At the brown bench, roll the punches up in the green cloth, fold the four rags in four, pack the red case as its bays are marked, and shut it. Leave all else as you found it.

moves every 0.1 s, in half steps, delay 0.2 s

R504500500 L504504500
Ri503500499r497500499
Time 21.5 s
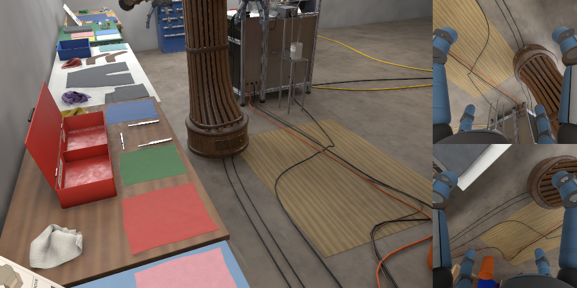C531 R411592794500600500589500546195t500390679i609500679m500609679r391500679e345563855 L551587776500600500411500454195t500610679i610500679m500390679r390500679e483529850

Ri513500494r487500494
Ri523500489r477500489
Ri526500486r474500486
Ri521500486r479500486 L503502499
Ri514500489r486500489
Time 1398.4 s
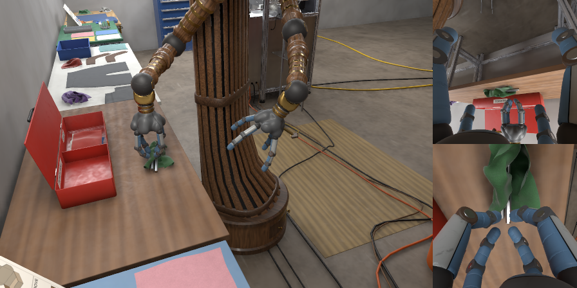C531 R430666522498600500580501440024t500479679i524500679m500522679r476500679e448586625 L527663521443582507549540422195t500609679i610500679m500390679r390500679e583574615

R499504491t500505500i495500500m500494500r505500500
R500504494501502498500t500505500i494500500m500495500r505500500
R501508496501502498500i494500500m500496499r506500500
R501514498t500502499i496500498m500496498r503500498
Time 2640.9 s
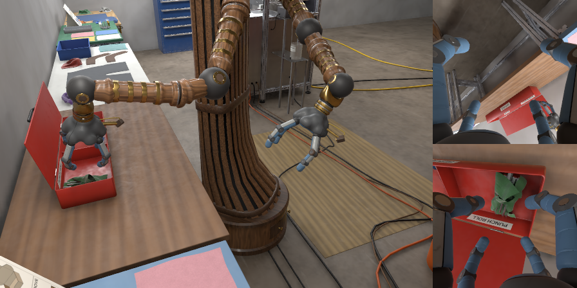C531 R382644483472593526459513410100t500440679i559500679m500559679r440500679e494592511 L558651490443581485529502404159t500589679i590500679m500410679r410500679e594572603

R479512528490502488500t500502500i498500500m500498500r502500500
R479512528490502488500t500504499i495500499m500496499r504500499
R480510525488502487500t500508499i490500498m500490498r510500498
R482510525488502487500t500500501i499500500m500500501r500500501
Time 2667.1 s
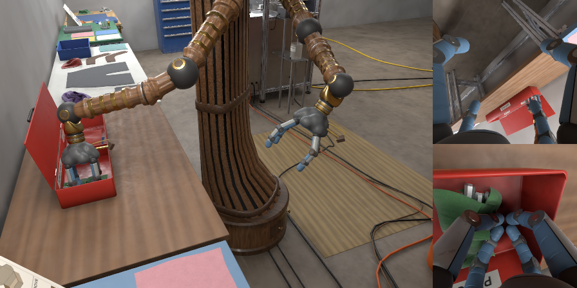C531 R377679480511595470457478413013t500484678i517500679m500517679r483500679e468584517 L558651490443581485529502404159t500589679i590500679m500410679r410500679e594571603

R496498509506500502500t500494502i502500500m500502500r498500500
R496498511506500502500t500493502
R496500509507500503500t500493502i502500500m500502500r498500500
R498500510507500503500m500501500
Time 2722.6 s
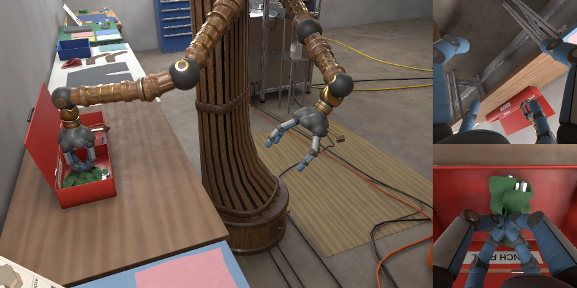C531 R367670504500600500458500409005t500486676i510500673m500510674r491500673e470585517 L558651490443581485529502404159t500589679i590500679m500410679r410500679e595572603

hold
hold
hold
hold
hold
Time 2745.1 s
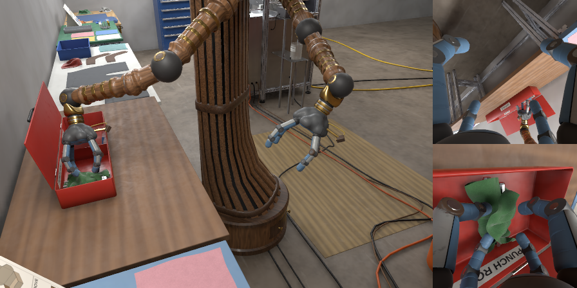C531 R370672501520583447454461421070t500456679i545500679m500545679r455500679e454581526 L558651490443581485529502404159t500589679i590500679m500410679r410500679e594572603

R503498499
R501498498
R501500496
hold
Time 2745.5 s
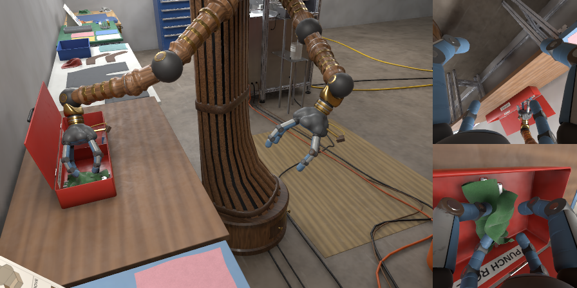C531 R370672499520583447454461421070t500456679i545500679m500545679r455500679e455581525 L558651490443581485529502404159t500589679i590500679m500410679r410500679e594572603

hold
hold
R498494506
R496490509
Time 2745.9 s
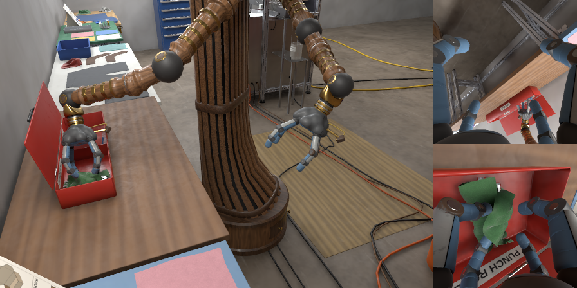C531 R370672498520583447454461421070t500456679i545500679m500545679r455500679e455581525 L558651490443581485529502404159t500589679i590500679m500410679r410500679e594572603

R498488512
R498488512
R496486509504500501500
R496486509507500503500
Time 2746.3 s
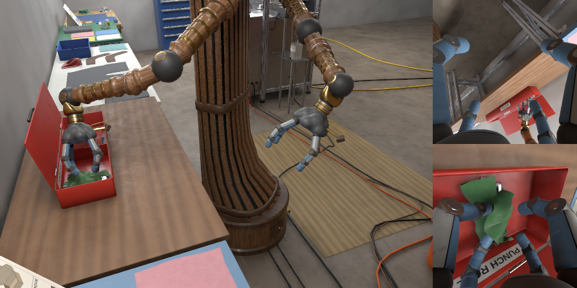C531 R370670500520583447454461421070t500456679i545500679m500545679r455500679e455580525 L558651490443581485529502404159t500589679i590500679m500410679r410500679e595572603

R497486507509500504500
R496486509509500504500
R498486510507500503500
R499486508507500503500
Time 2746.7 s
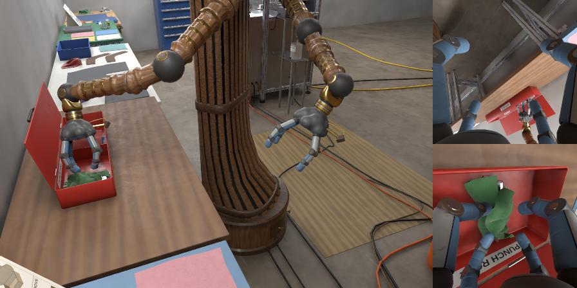C531 R369667501518586452455464419070t500456679i545500679m500545679r455500679e456580523 L558651490443581485529502404159t500589679i590500679m500410679r410500679e594572603

R499486502513500505500e513492483
R501484498519500507500
R501484496519500507500
R504484495519500507500
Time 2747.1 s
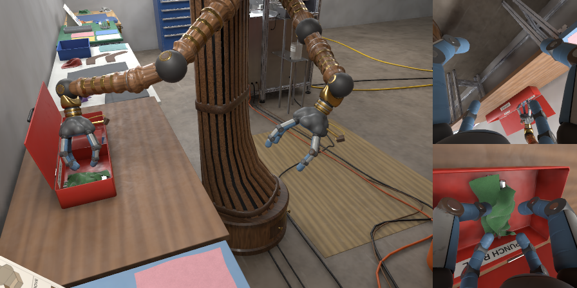C531 R369665502515590459455469416070t500456679i545500679m500545679r455500679e459579520 L558651490443581485529502404159t500589679i590500679m500410679r410500679e595572603

R503484497521500508500
R501484496521500508500
R501486496519500507500
R502486494519500507500t500498500i501500500m500501500r499500500
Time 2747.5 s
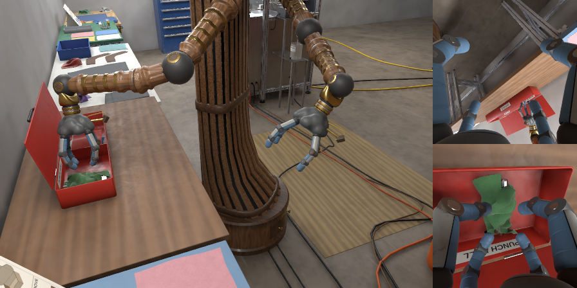C531 R369662501509596474457480412070t500456679i545500679m500545679r455500679e465579516 L558651490443581485529502404159t500589679i590500679m500410679r410500679e595572603

R509482488518500509500
R515478482517500511500i502500500m500502500
R517474477517500513500t500498500i502500500r498500500
R517476478519500513500i502500500m500502500
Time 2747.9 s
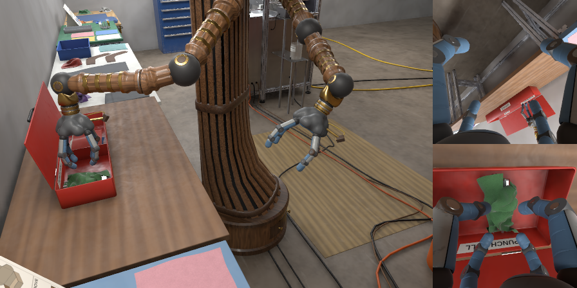C531 R370658499503599487458490410072t500454679i545500679m500546679r454500679e471580512 L558651490443581485529502404159t500589679i590500679m500410679r410500679e595572603

R517478478519500511500t500498500i502500500m500502500r498500500e536500484
R517478478517500511500e536498484
R517476478517500513500t500498500i502500500m500502500r498500500
R516478480517500513500
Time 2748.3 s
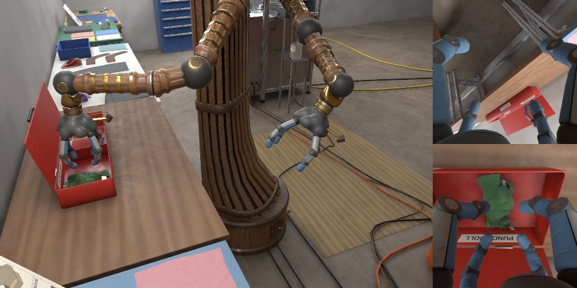C531 R374653494494600501458498409076t500452679i548500679m500548679r452500679e480581508 L558651490443581485529502404159t500589679i590500679m500410679r410500679e595572603

R513480481513498511500t500497500i503500500m500503500r496500500
R512484485510498508500t500499500i502500500m500502500r498500500
R511488489510500508500t500496500i504500500m500504500r496500500
R511488489510500508500t500499500i502500500m500502500r499500500
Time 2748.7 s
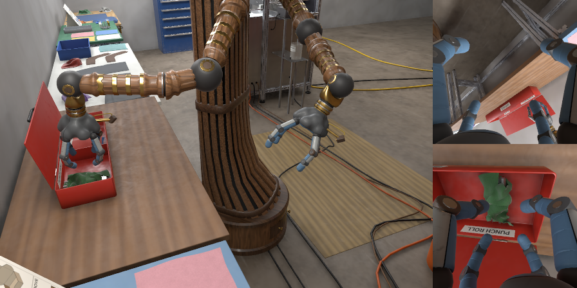C531 R377649490485598511459504409081t500449679i550500679m500550679r450500679e488582506 L558651490443581485529502404159t500589679i590500679m500410679r410500679e595572603

R511490489508498507500t500496500i505500500m500504500r496500500
R511488489508498507500t500499500i502500500m500501500r498500500
R511488487508500507500t500495500i505500500m500505500r495500500
R511488489508500507500t500499499i501500499m500501499r499500499
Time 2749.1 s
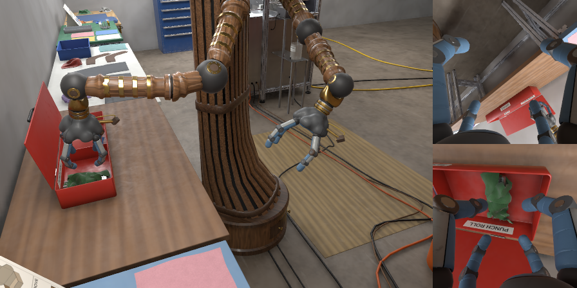C531 R379647487479596518459508409088t500446679i554500679m500554679r447500680e493584505 L558651490443581485529502404159t500589679i590500679m500410679r410500679e595572603

R511488489508498507500t500495499i505500499m500505499r495500499
R511488489508498507500m500504500
R507492494t500497500i503500500
R502496501501500503500
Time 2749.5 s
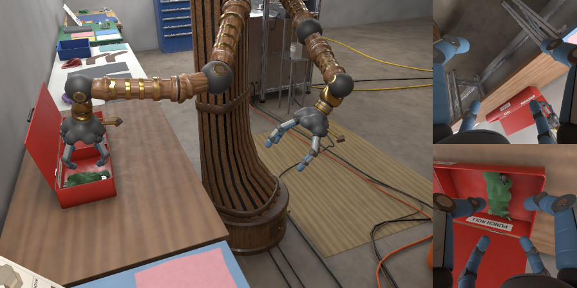C531 R382644484474593524459512409095t500442679i558500678m500557678r443500679e497585505 L558651490443581485529502404159t500589679i590500679m500410679r410500679e595572603

R499498504
hold
R498500506m500499500
R492506516496500494500t500503499i495500499m500495499r505500499
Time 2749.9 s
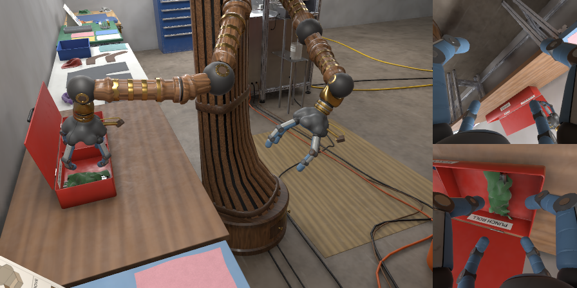C531 R382643483472593525459512410100t500440679i560500679m500559679r440500679e498585505 L558651490443581485529502404159t500589679i590500679m500410679r410500679e595572604

R482510530491500490500t500502500i498500500m500498500r502500500
R476512536487502489500t500503500i496500500m500496500r504500500
R478514537485502488500t500507499i491500498m500490498r510500498
R480514535485502488500t500500501i499500500m500499500r501500500e466486500
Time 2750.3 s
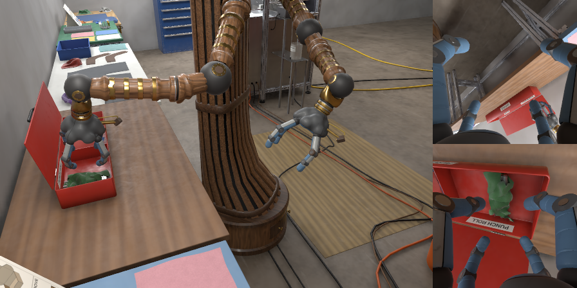C531 R380645487476595521459510409095t500442678i557500678m500557679r443500678e496585506 L558651490443581485529502404159t500589679i590500679m500410679r410500679e595572604

R481514533487502489500t500504499i494500499m500494499r506500499
R479512533487500489500t500499501i503500502m500503502r497500502
R479514535488500487500t500501500i501500501m500501501r499500501
R479514535487502489500t500502500i498500500m500497500r502500500
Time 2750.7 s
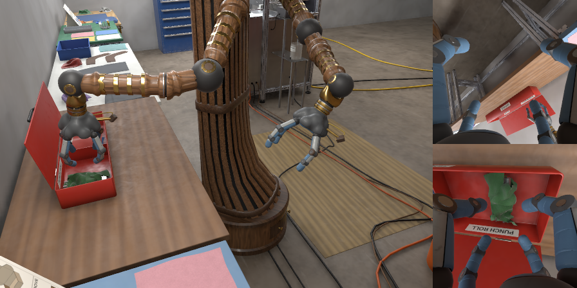C531 R376649493485598512459505409085t500446678i552500678m500551678r448500678e489583506 L558651490443581485529502404159t500589679i590500679m500410679r410500679e595572603

R480514535487502489500t500501500i499500500m500501500r501500500
R485512529486500491500t500502499i496500499m500496499r504500499
R490514522486500493500t500499500i501500500m500501500r499500500
R492516516486500493500t500500501i501500501
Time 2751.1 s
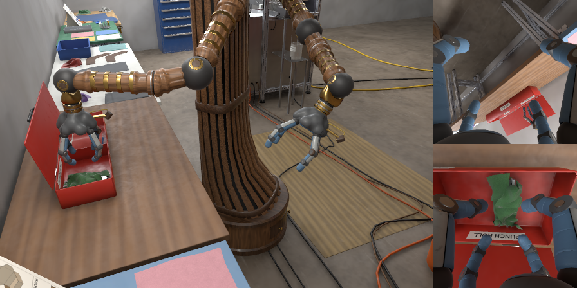C531 R372652500494600503458500409084t500447678i552500678m500551679r449500678e481582509 L558651490443581485529502404159t500589679i590500679m500410679r410500679e595572603

R492514516486500493500t500501501i501500501r499500501
R492514516486500493500t500502500i496500500m500496500r504500500
R493516519486500493500i499500500m500500501r501500500
R491516518486500493500
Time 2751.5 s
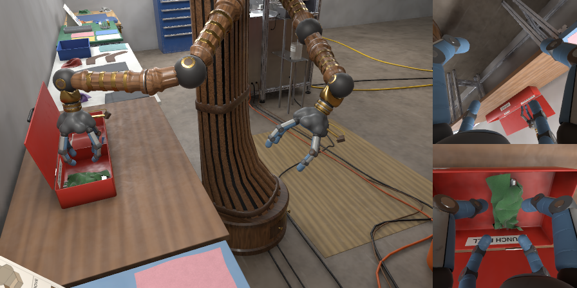C531 R370656503499600492458492409083t500448679i552500679m500551679r448500679e475581511 L558651490443581485529502404159t500589679i590500679m500410679r410500679e595572603

R491516518484500492500i499500500m500500499r501500500
R492516516484500492500i500501500m500500499r500500501e467490515
R494516517486500493500t500501500i499500500m500499500
R493514519486500493500t500503499i496500499m500495499r504500499
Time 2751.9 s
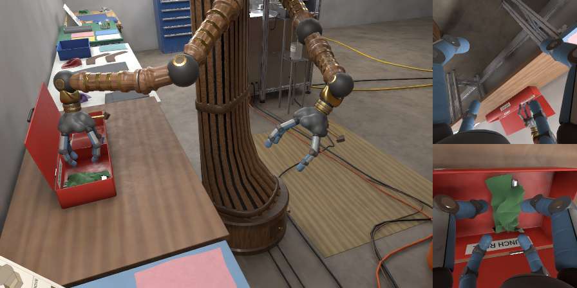C531 R369660506505598481458485411081t500449679i550500679m500550679r450500679e469581514 L558651490443581485529502404159t500589679i590500679m500410679r410500679e595572603

R494514517486500493500t500501500i500499500m500500501r500500499
R493516512486500493500
R495518509483500494500i502500501m500502501r498500501
R496518509483500494500m500501500
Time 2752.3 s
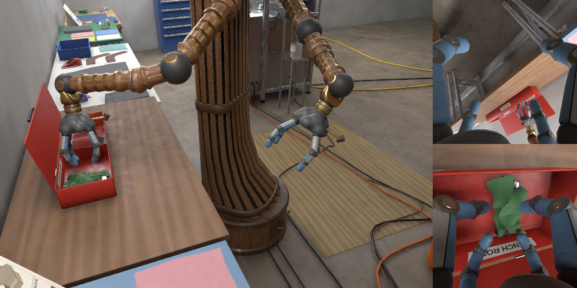C531 R368664508511595471457478413078t500451678i548500678m500548679r452500678e463580518 L558651490443581485529502404159t500589679i590500679m500410679r410500679e594571603

R499516508483500494500
R499516508483500494500
R499516508485500494500
R498510506491500496500
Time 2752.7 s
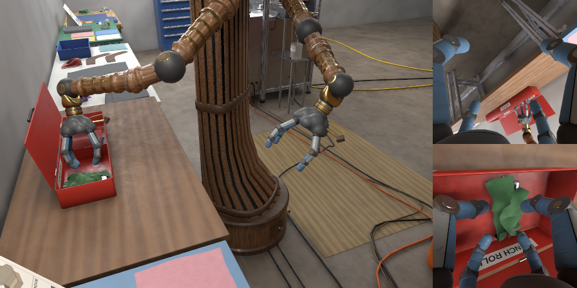C531 R367668509515590459456469416080t500450678i550500679m500550679r450500679e457580523 L558651490443581485529502404159t500589679i590500679m500410679r410500679e594571603

hold
hold
hold
R499506504493500497500
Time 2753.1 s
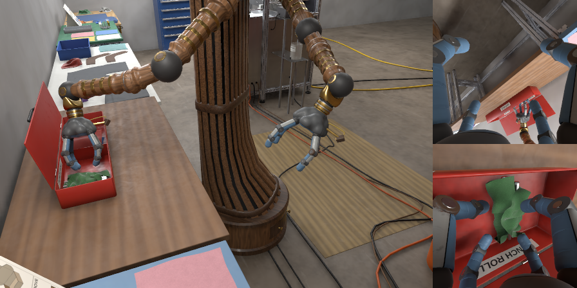C531 R367669509517587454455466418080t500450678i550500679m500550679r450500679e454581526 L558651490443581485529502404159t500589679i590500679m500410679r410500679e594571603

R498514506487500495500
R497514507488500498500
R499510504494500500500
R502508501496500499500
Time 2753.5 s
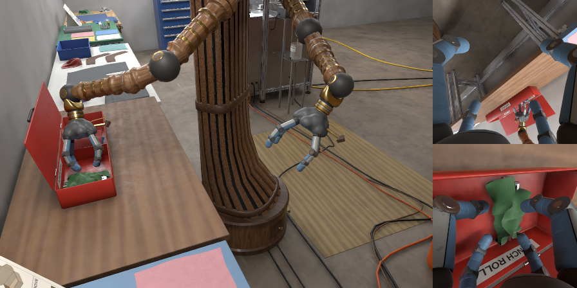C531 R367671509519584449454462420080t500450678i550500679m500550679r450500679e452581528 L558651490443581485529502404159t500589679i590500679m500410679r410500679e594571603

R503506499496500499500
R502506501496500499500
R502508501496500499500
R499508502
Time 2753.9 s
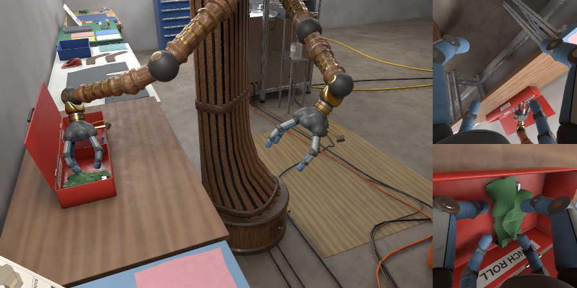C531 R367673509520582447454460421080t500450678i550500679m500550679r450500679e451582531 L558651490443581485529502404159t500589679i590500679m500410679r410500679e594571603

R500506500496500499500
R503504499
R504500495
R503498493
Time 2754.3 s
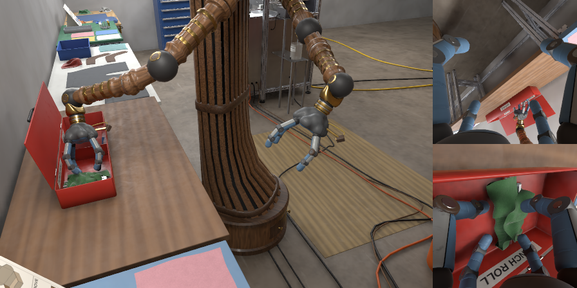C531 R367675508521581445454458422080t500450678i550500679m500550679r450500679e449582532 L558651490443581485529502404159t500589679i590500679m500410679r410500679e594571603

R502498494e501494496
R504498495e500494494
R504498495e500496496
R502498494
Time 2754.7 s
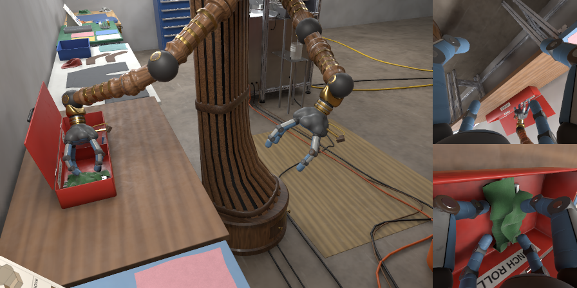C531 R368675507520581445454458422080t500450678i550500679m500550679r450500679e450582532 L558651490443581485529502404159t500589679i590500679m500410679r410500679e594571603

R502496494
R502498494
R501498496
R503498497
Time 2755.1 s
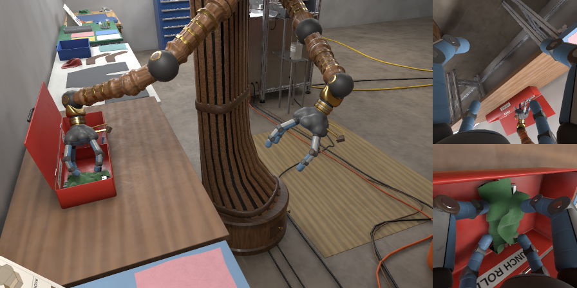C531 R369675505521581445454458422080t500450678i550500679m500550679r450500679e451581530 L558651490443581485529502404159t500589679i590500679m500410679r410500679e595572603

R503498497
R501498496
R501498496
R501498496
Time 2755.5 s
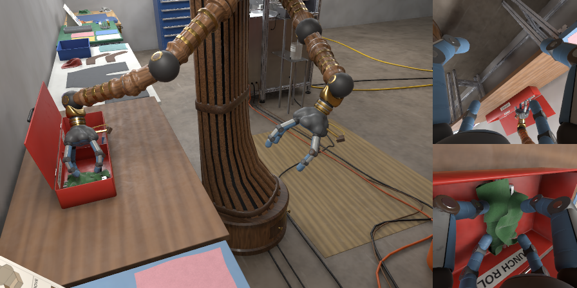C531 R369675504521581445454458422080t500450678i550500679m500550679r450500679e451582529 L558651490443581485529502404159t500589679i590500679m500410679r410500679e594572603

R504498495
R504498495
R502500494
R501500498t500500501r501501499
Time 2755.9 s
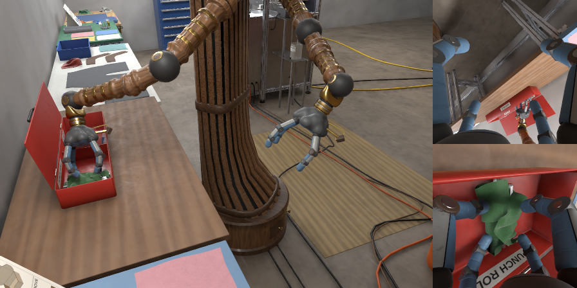C531 R370675503521581445454458422080t500450679i550500679m500550679r450499679e452581529 L558651490443581485529502404159t500589679i590500679m500410679r410500679e594572603

hold
hold
Rt500501500
hold
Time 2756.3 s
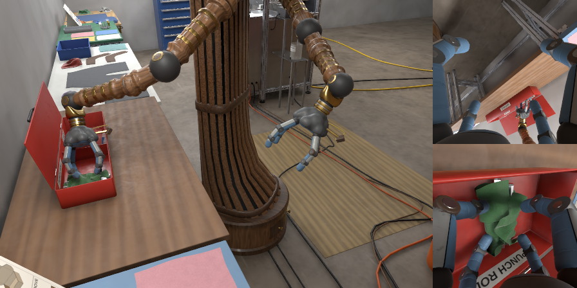C531 R370675502521581445454458422080t500450679i550500679m500550679r450500679e452581528 L558651490443581485529502404159t500589679i590500679m500410679r410500679e594572603

R500496500
R500494500r500501500
R502494501
R502494501
R500494500
R500494500t500501499
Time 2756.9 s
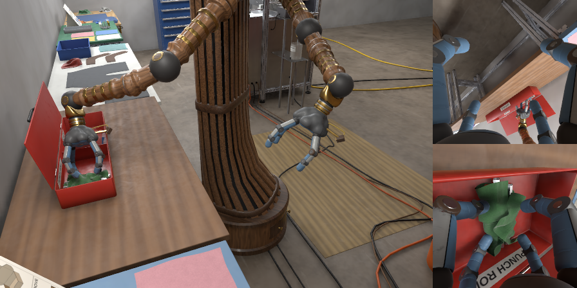C531 R370674502521581445454458422080t500450679i550500679m500550679r450500678e452581528 L558651490443581485529502404159t500589679i590500679m500410679r410500679e595572603

R502494501
R502494501r501500501
R501494498t500499500
R501492498
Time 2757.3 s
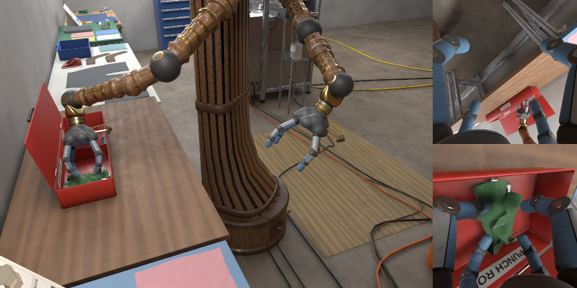C531 R370673501520581445454458422079t500451679i550500679m500550679r450500679e453581527 L558651490443581485529502404159t500589679i590500679m500410679r410500679e595572603

R503492499
R503494499
R501496498r502500499
R501496498
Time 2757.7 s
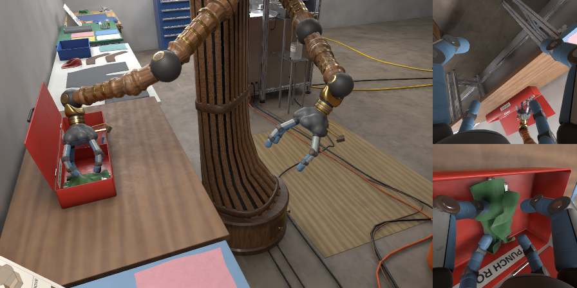C531 R370672500520581445454458422080t500450679i550500679m500550679r449500680e453581526 L558651490443581485529502404159t500589679i590500679m500410679r410500679e595572603

R503496497
R503496497r502501499
R501496498
R501496498r501501500
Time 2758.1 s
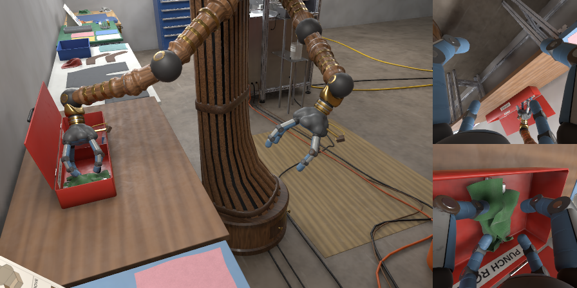C531 R371671499520581445454458422080t500450679i550500679m500550679r450500679e454580526 L558651490443581485529502404159t500589679i590500679m500410679r410500679e595572603

R501496496r499500501
R503498497
R503498497r499499500
R501500496
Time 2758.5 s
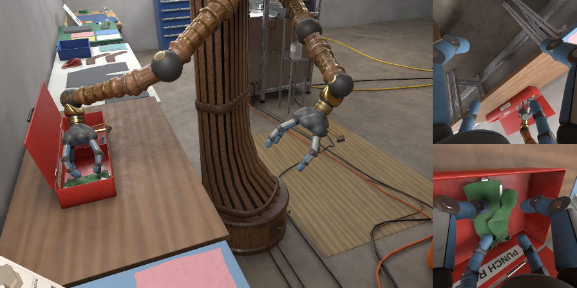C531 R371671498521581445454458422080t500450679i550500679m500550679r451501679e454580525 L558651490443581485529502404159t500589679i590500679m500410679r410500679e595572603

R501498496
hold
hold
hold
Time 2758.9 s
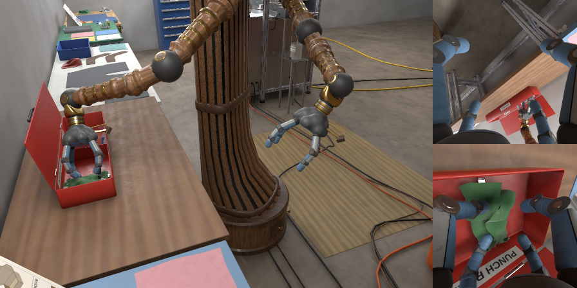C531 R372671497521581445454458422080t500450679i550500679m500550679r450500679e455580525 L558651490443581485529502404159t500589679i590500679m500410679r410500679e595572603

hold
R498496506
R496492509
R496488511
R498488512
R498488510504500501500
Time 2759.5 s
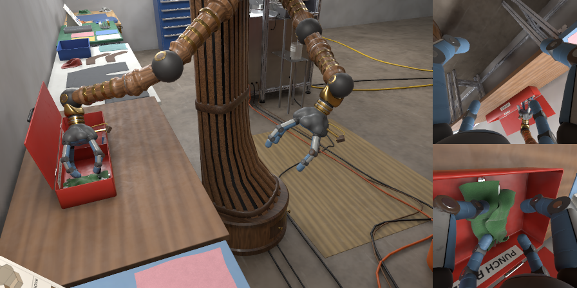C531 R371670497521581445454458422080t500450679i550500679m500550679r450500679e455580525 L558651490443581485529502404159t500589679i590500679m500410679r410500679e595572603

R497486507507500503500
R498484506509500504500
R497484507509500504500e504490489
R499486508507500503500
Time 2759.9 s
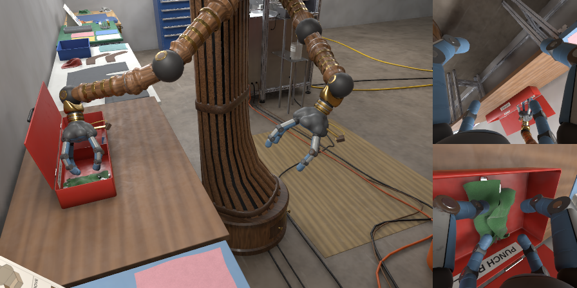C531 R371668499520582447454460421080t500450679i550500679m500550679r450500679e456580523 L558651490443581485529502404159t500589679i590500679m500410679r410500679e595572603

R497486507509500504500
R499486502513500505500
R501484496519500507500
R502486494521500508500
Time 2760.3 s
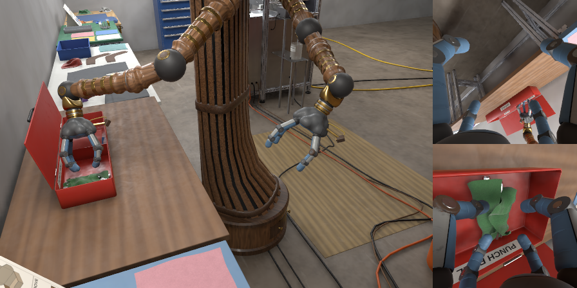C531 R370665500517586453455464418080t500450679i550500679m500550679r450500679e458578520 L558651490443581485529502404159t500589679i590500679m500410679r410500679e594571603

R504486495522500508500
R504486495522500508500
R502486494521500508500
R501486496521500506500
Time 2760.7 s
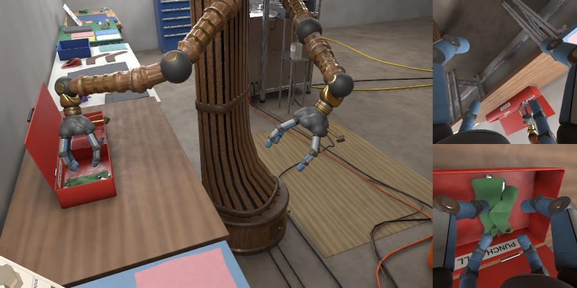C531 R371662499512593466457474414080t500450679i550500679m500550679r450500679e464578516 L558651490443581485529502404159t500589679i590500679m500410679r410500679e594571603

R502486494522500508500
R507482492520500510500
R512478485517500511500e536498479
R513476481517500513500
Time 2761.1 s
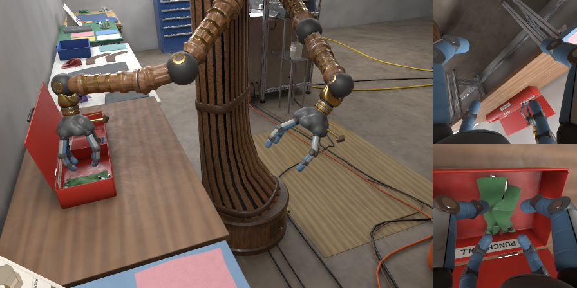C531 R371660498506598482458487410080t500450679i550500679m500550679r450500679e470579512 L558651490443581485529502404159t500589679i590500679m500410679r410500679e594572603

R513476483519500513500
R514476486519500513500
R514476486517500513500
R514478484517500511500
